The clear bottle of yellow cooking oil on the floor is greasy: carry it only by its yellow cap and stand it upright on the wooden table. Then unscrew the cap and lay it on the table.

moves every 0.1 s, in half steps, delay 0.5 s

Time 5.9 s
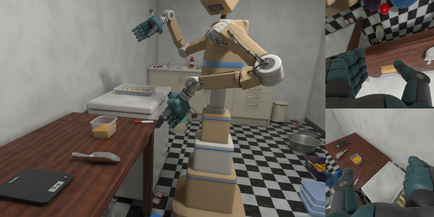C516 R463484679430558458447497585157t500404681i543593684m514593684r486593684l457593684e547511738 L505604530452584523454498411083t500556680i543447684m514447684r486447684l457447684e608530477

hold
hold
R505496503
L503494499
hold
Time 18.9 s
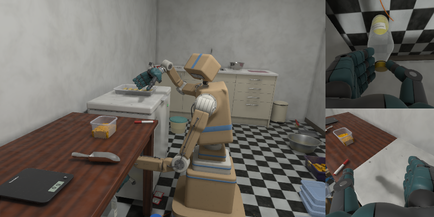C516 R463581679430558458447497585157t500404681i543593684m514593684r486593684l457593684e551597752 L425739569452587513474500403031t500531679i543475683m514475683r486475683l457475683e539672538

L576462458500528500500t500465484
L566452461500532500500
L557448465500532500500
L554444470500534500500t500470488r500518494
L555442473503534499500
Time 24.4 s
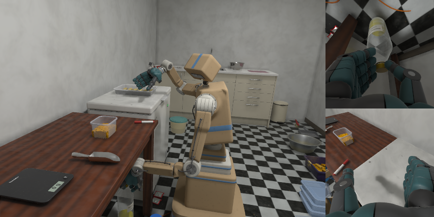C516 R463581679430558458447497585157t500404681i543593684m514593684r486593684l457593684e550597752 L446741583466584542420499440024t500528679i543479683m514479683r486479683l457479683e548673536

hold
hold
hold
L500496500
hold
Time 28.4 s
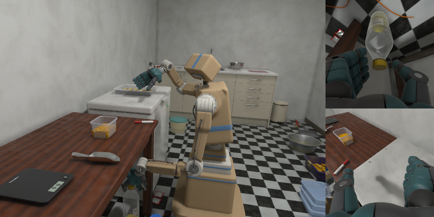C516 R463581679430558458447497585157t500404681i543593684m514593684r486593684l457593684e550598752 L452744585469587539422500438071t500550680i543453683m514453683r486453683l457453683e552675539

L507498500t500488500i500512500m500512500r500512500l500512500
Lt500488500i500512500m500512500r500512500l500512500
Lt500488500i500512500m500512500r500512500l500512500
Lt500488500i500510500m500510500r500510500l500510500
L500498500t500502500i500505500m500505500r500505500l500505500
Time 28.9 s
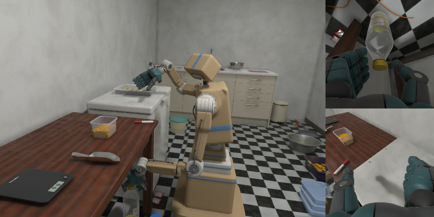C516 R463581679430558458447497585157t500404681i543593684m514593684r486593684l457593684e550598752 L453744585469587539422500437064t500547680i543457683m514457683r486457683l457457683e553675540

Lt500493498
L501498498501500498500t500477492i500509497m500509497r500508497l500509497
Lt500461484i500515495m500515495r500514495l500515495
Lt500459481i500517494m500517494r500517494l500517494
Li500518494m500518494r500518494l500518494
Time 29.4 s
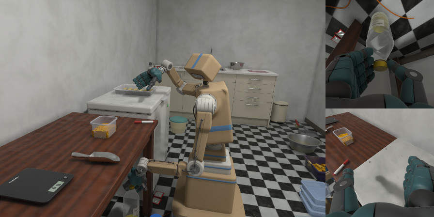C516 R463581679430558458447497585157t500404681i543593684m514593684r486593684l457593684e550598752 L453744585468587539422500437036t500535681i543473684m514473684r486473684l457473684e554675540

hold
hold
hold
hold
hold
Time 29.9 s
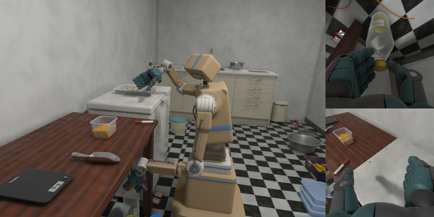C516 R463581679430558458447497585157t500404681i543593684m514593684r486593684l457593684e550598752 L453744584469587539422500437033t500532679i543474684m514474684r486473684l457474684e553675540

hold
L502484501
L504474498
L513468487
L528464470500502500500
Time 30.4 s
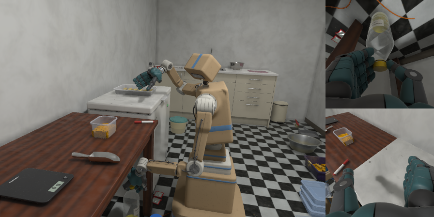C516 R463581679430558458447497585157t500404681i543593684m514593684r486593684l457593684e550598752 L453744584469587539422500437033t500532679i543474684m514474684r486473684l457474684e553675540

L542454455500504500500
L551448444502506501500
L555446442502508501500
L556446440500508500500
L556446440500510500500
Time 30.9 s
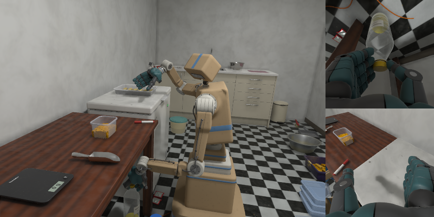C516 R463581679430558458447497585157t500404681i543593684m514593684r486593684l457593684e550597752 L456740583469587539422500437033t500532679i543474684m514474684r486473684l457474684e557674536

L557448439500512500500
L557452439500512500500
L558456437501512498500
L560458438501512498500
L561458436500512500500t500461483r500519493
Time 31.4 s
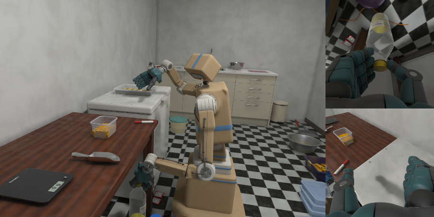C516 R463581679430558458447497585157t500404681i543593684m514593684r486593684l457593684e550598752 L470726567471587541418500442033t500532679i543474684m514474684r486473684l457474684e569668514

L562458437502512501500
L562460442502510501500
L553466453500508500500
L540474466500508500500
L520484482
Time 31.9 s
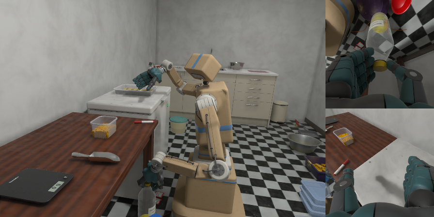C516 R463581679430558458447497585157t500404681i543593684m514593684r486593684l457593684e550598752 L486714550477587543412500452033t500532679i543474684m514474684r486473684l457474684e577644485

L506492494
hold
hold
hold
hold
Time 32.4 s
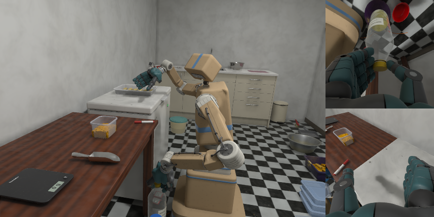C516 R463581679430558458447497585157t500404681i543593684m514593684r486593684l457593684e550598752 L500706538480587546409501459033t500532679i543474684m514474684r486473684l457474684e577614468

R503496502 L503494499
R503490502 L503488499e501504503
R504482500 L502480501e502500504
R506476501e492494490 L500474500499500502500e502494504
R505472503e492490490 L501470498e503490502
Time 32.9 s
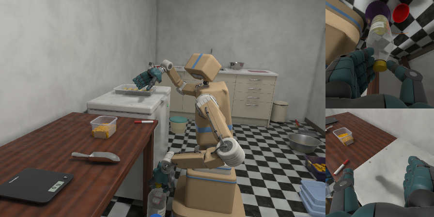C516 R463581678430558458447497585157t500404681i543593684m514593684r486593684l457593684e550598752 L500706538480586546409501459033t500532679i543474684m514474684r486473684l457474684e577614468

R503466502e491486488 L502464501e507488504
R503460502e488482485 L502458501e507484507
R503454502e488478485 L502452501e505476503
R503450502e486474484 L502446501e500466500
R503450502e486474484 L500446500e500466500
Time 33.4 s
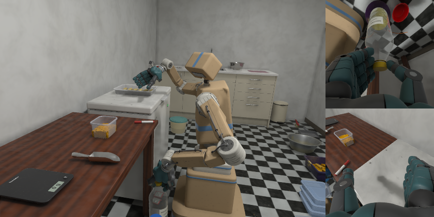C516 R464577678430558458447497585157t500404681i543593684m514593684r486593684l457593684e549594751 L500702537480587546409500459033t500532679i543474684m514474684r486473684l457474684e578611468

R503452502e489474484 L501450498e503472502
R503456502e491474485 L503454499e506478506
R503458502e492476486 L503454499e506480506
R503458502e494474487 L502454501e506480509
R502458501e494474487 L502454501e505480508
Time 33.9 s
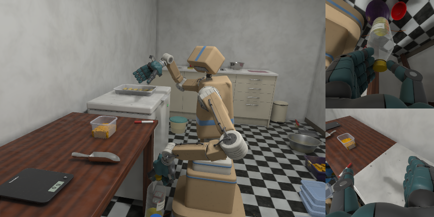C516 R464565678430558458447497585157t500404681i543593684m514593684r486593684l457593684e548585748 L500690538479587546409500459033t500532679i543474684m514474684r486473684l457474684e580602468

R502456501e492474486 L502454501e503478507
R503454502e493470489 L502454501e502474504
R503458502e493472489 L500456500t500462484r500520493e501476506
R503460502e496474488 L500458500e503478507
R503460502e496472488 L503456499e503478507
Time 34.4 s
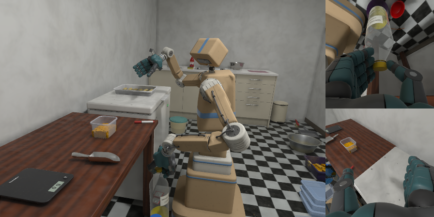C516 R464553678430558458447497585157t500404681i543593684m514593684r486593684l457593684e547576745 L500679538480587546409500459033t500532679i543474684m514474684r486473684l457474684e582595469

R503458502e496470488 L504454500e503474507
R503454502e493468489 L504450500e501470503
R502454504e495468490 L502452501e500470504
R502458504e495470490 L502456501e501474506
R503460502e495472490 L502456501e500476507
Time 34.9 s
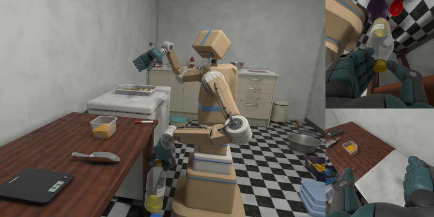C516 R464542678430558458447497585157t500404681i543593684m514593684r486593684l457593684e546567743 L499668538479587546409500459033t500532679i543474684m514474684r486474684l457474684e584587470

R503456502e495468490 L502454501e500470504
R503458502e496470491 L502456501e501474506
R503458502e495470490 L503456499e500472504
R502458501e495468490 L503454499r500520492e498470503
R502458501e496468491 L503456499e499472506
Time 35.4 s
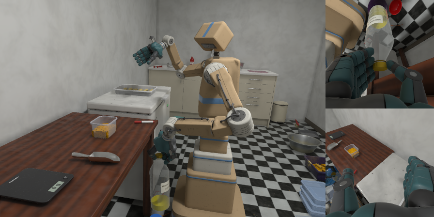C516 R464530678430558458447497585157t500404681i543593684m514593684r486593684l457593684e546556742 L500656538480587546409500459033t500532679i543474684m514474684r486473684l457474684e585578471

R503458502e496466491 L503456499e499470506
R503454502e495464492 L502452501e496466502
R503458502e495466492 L503454502e496468502
R503460502e495470492 L502456501e497472505
R503460502e497468493 L502456501e497472505
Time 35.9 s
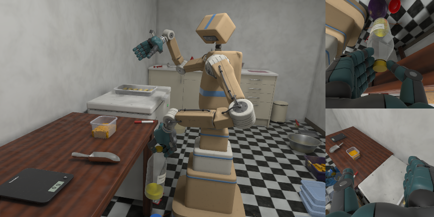C516 R463519678430558458447497585157t500404681i543593684m514593684r486593684l457593684e546546740 L500645538480587546409500459033t500532679i543474684m514474684r486474684l457474684e586569472

R503458502e495466492 L502454501e497470505
R502456504e495464492 L504452500e496466502
R502456504e495464492 L504454500e496466502
R503460502e495468492 L503458499e497470505
R503460502e497468493 L503458499e497472505
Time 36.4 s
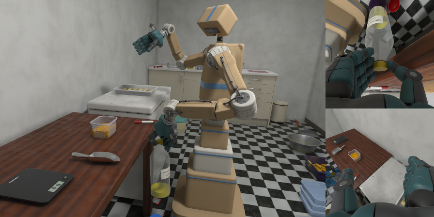C516 R463508678430558458447497585157t500404681i543593684m514593684r486593684l457593684e546536739 L500634537480587546409500459033t500532679i543474684m514474684r486474684l457474684e587559473

R503456502e497464493 L502454501e495468504
R503454502e494462494 L502450501500500500500e493464503
R503456502e495462492 L502452501e493464503
R503458502e496466495 L503454502e495468504
R503460502e497466493 L503458502e497470505
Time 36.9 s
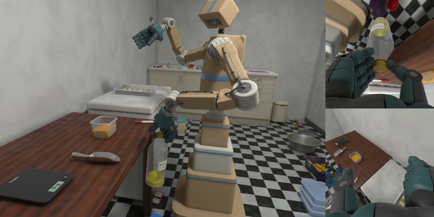C516 R463498678430558458447497585157t500404681i543593684m514593684r486593684l457593684e546525738 L500623537480587546409500459033t500532679i543474684m514474684r486474684l457474684e587548473

R505466503e499470494 L502464501e499476509
R505472503e500476496 L502470501r500521491e498482511
R503478502e497484493 L503476499e496486507
R503484502e494492494 L503482499e495494504
hold
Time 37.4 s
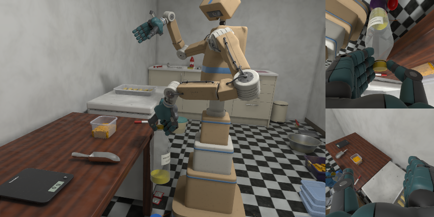C516 R463486678430558458447497585157t500404681i543593684m514593684r486593684l457593684e546514738 L500611537480587546409500459033t500532679i543474684m514474684r486474684l457474684e587538474

hold
hold
L503492502
hold
hold
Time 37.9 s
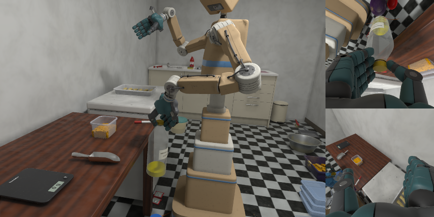C516 R463481678430558458447497585157t500404681i543593684m514593684r486593684l457593684e547509738 L500606537480587546409500459033t500532679i543474684m514474684r486474684l457474684e588534475

R503490502 L502488501
R503478502e494486494 L503476499e493486500
R503464502e496472495 L503462499e495472504
R505454503e494462494 L503450499e494462501
R505446503e490456494 L504442500e491452495
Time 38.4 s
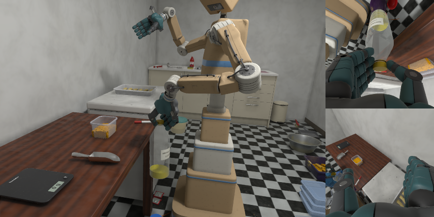C516 R463481678430558458447497585157t500404681i543593684m514593684r486593684l457593684e547509738 L500606537480587546409500459033t500532679i543474684m514474684r486474684l457474684e588534475

R503446502e490456494 L503444502e490454496
R503454502e493462493 L502452501e493464500
R503458502e494466494 L502456501e493466503
R503462502e496468495 L502460501e497470505
R503458502e496466495 L503456502e495468504
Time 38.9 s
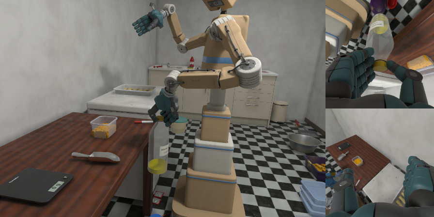C516 R463473678430558458447497585157t500404681i543593684m514593684r486593684l457593684e547499738 L500598537480587546409500459033t500532679i543474684m514474684r486474684l457474684e588524474

R505456503e494464494 L503452502e494464501
R505458503e494464494 L504454500e494464501
R503460502e494466494 L503458499e495468504
R503460502e496468495 L503458499e496470507
R503468502e500472496 L502466501e499478513
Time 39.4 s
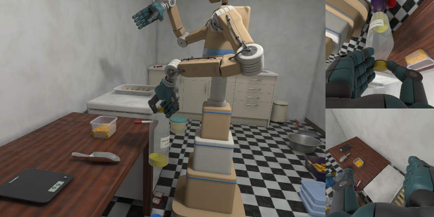C516 R463461678430558458447497585157t500404681i543593684m514593684r486593684l457593684e546488738 L500586537480587546409500459033t500532679i543474684m514474684r486474684l457474684e587513474

R505480503e499486494 L503478502e499494513
R505492503
hold
hold
Lt500463485r500522491
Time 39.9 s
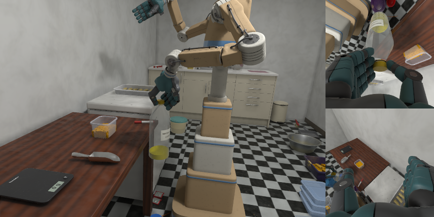C516 R463449678430558458447497585157t500404681i543593684m514593684r486593684l457593684e547478738 L500575537480587546409500459033t500532679i543474684m514474684r486474684l457474684e588503474

hold
R503508499500498500500 L506484506500504500500
R497530493497494501500 L510466518498510499500
R491556488496492502500 L511446535497514498500
R487578483496488502500 L510428549498514496500
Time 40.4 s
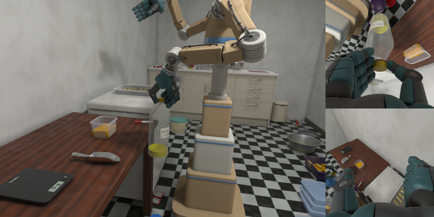C516 R463449678430558458447497585157t500404681i543593684m514593684r486593684l457593684e547477738 L500574537480587546409500459033t500532679i543474684m514474684r486474684l457474684e588502475

R488592478493486503500 L506418558499512497500
R488594478492488502500 L500416561499510497500
R489594477492490502500 L488420561
R490592475492490505500 L470426559501498498500
R492592474492490505500 L450440554501494498500
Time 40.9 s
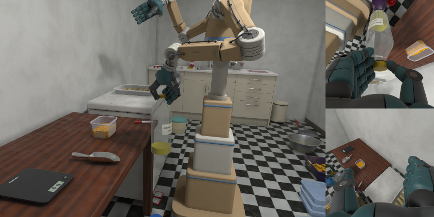C516 R461458676432557454443498582157t500404681i543593684m514593684r486593684l457593684e549488734 L501566543484588546406501467033t500532679i543474684m514474684r486474684l457474684e583499473

R493594477492492505500 L432452549500490500500r500523490
R491594476491494506500 L422466546500486500500
R494594475491494506500 L420474545500486500500
R497594475492496505500 L421478548500486500500
R497592475492496505500 L422482550500488500500
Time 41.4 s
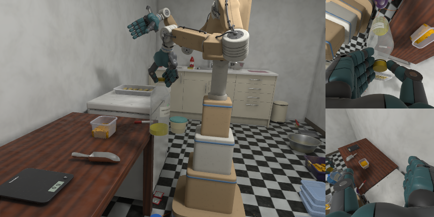C516 R456485668436551442433501574157t500404681i543593684m514593684r486593684l457593684e557512721 L497546559488588545405502470033t500532679i543474684m514474684r486474684l457474684e564508479

R496594472492496505500 L422486553501488503500
R496594472494498506500 L424488559501490503500
R497592470494500506500 L427492561499490502500
R498592468495500504500 L428496563499490502500
R500592469495500504500 L431502563501490503500
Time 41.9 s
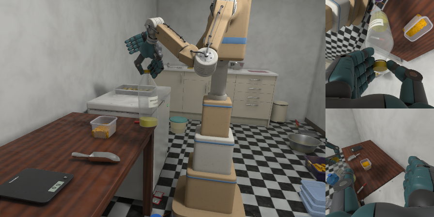C516 R453513660438543434428503570157t500404681i543593684m514593684r486593684l457593684e567529703 L474539571484588544409504458033t500532679i543474683m514474683r486474684l457474683e542524506

R501592468497500505500 L432508564501488503500
R499592467498502503500 L437516564500488504500
R500592465498502503500 L441522565500490504500
R502590466500504504500 L448524562501492503500
R503590464501506503500 L456524555501492503500
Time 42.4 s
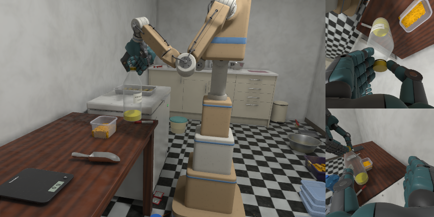C516 R451539651437535431427503568157t500404681i543593684m514593684r486593684l457593684e575537686 L452539588480589542413504451033t500532679i543474683m514474683r486474684l457474683e526527534

R504580467502504501500 L470520540501492503500
R502562473502504501500 L481512526
R503538483 L492504514
R505514491 L500498504501498503500
R503500499
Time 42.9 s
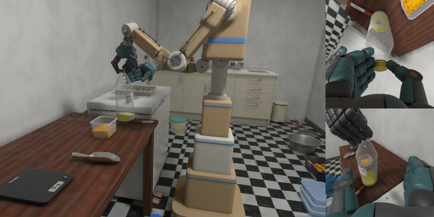C516 R450566642434531431428501569157t500404681i543593684m514593684r486593684l457593684e577540674 L435546606477589540418504443033t500532679i543474683m514474683r486474684l457474683e519523554

hold
L503496499
hold
hold
R503494499
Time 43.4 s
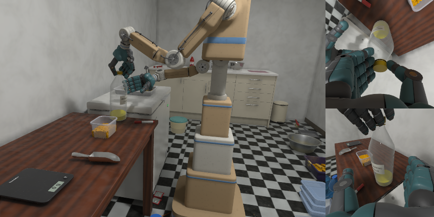C516 R450579637432530433430500571157t500404681i543593684m514593684r486593684l457593684e577540670 L431549612474588539420503441033t500532679i543474683m514474683r486474684l457474683e519523558

R503492499
R503494499
hold
hold
hold
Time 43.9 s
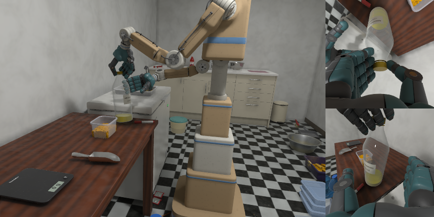C516 R450579637432531433430500571157t500404681i543593684m514593684r486593684l457593684e577540670 L431549612474588539420503440033t500532679i543474683m514474683r486474684l457474683e519523558

L503498499498500499500
L503502499497498498500
L503504499498498496500
L503504499498498496500
L503504499
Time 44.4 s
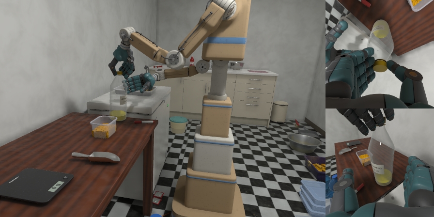C516 R450579637432531433430500571157t500404681i543593684m514593684r486593684l457593684e577540670 L431549612474588539420503440033t500532679i543474683m514474683r486474684l457474683e519523558

L504504500
L503506499
L504506498
L504494498
hold
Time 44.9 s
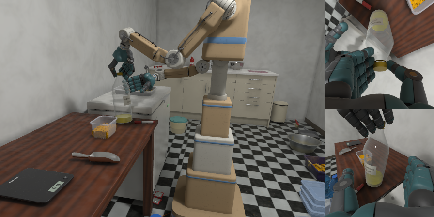C516 R450579637432531433430500571157t500404681i543593684m514593684r486593684l457593684e577540670 L431551612476590537421504439033t500532679i543474683m514474683r486474684l457474683e519522559

hold
hold
Lt500463485r500524489
hold
hold
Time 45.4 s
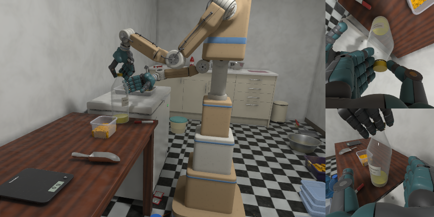C516 R450579637432531433430500571157t500404681i543593684m514593684r486593684l457593684e576540670 L431552612476590537421504439033t500532679i543474683m514474683r486474684l457474683e519522559

L503496499
L503498499
hold
hold
L503494499
